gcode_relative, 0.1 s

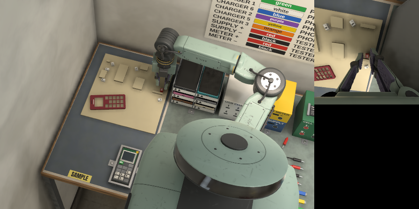R 636 247 50, 0 0 -100, 15 -99 0, 18. Base. Camera -330 93 1525, 50 9 -86, 26 -96 5

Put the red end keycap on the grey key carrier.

G91 G1 X0.1 Y0.0 Z-3.5
